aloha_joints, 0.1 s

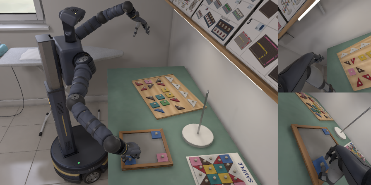R joints 103 122 -104 46 128 -81 -91, 88 -782 855, 4 1 -100, 98 18 4, 12, tips 18 27 107, 18 65 108, 7 44 66, -10 42 58, -22 41 52. L joints 118 -1 -74 68 76 -101 67, 538 -91 1218, 0 0 -100, -100 0 0, 96, tips 15 12 123, 21 -106 124, 4 -106 125, -13 -107 122, -28 -104 102. Torso joints 624. Base. Camera -250 -1422 1740, 42 72 -56, 87 -49 2
[2.066, -0.025, -1.299, 1.188, 1.324, -1.766, 1.169, 1.00, 0.015, 0.012, 0.123, 0.021, -0.106, 0.124, 0.004, -0.106, 0.125, -0.013, -0.107, 0.122, -0.028, -0.104, 0.102, 1.793, 2.127, -1.824, 0.809, 2.225, -1.418, -1.586, 0.13, 0.018, 0.027, 0.107, 0.018, 0.065, 0.108, 0.007, 0.044, 0.066, -0.010, 0.042, 0.058, -0.022, 0.041, 0.052, 0.624, 0.000, 0.000, 0.000]

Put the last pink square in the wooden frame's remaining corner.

[2.066, -0.024, -1.299, 1.189, 1.324, -1.766, 1.169, 1.00, 0.015, 0.012, 0.123, 0.021, -0.106, 0.124, 0.004, -0.106, 0.125, -0.013, -0.107, 0.122, -0.028, -0.104, 0.102, 1.753, 2.186, -1.787, 0.989, 2.211, -1.364, -1.500, 0.14, 0.017, 0.027, 0.107, 0.017, 0.067, 0.108, 0.006, 0.044, 0.072, -0.010, 0.041, 0.063, -0.021, 0.040, 0.056, 0.624, 0.000, 0.000, 0.000]
